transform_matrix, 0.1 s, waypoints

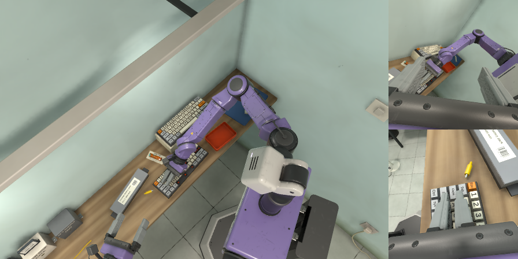R 468 -30 52, 20 71 -68, 96 -27 0, 12. L 432 207 385, 7 -99 -14, -90 -13 41, 94. Base. Camera 157 264 1376, 20 -40 -89, -91 -41 -3
right matrix: 0.186 0.962 0.200 0.468 0.654 -0.274 0.705 -0.030 0.733 0.000 -0.680 0.052; gripper: 0.012
left matrix: 0.421 -0.904 0.074 0.432 -0.096 -0.125 -0.987 0.207 0.902 0.409 -0.140 0.385; gripper: 0.094
base: 0.000 0.000 0.000

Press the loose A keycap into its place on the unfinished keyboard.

right matrix: 0.186 0.962 0.201 0.468 0.654 -0.274 0.705 -0.030 0.733 0.000 -0.680 0.052; gripper: 0.000
left matrix: 0.421 -0.904 0.074 0.432 -0.096 -0.126 -0.987 0.207 0.902 0.408 -0.139 0.385
base: 0.001 0.000 0.000
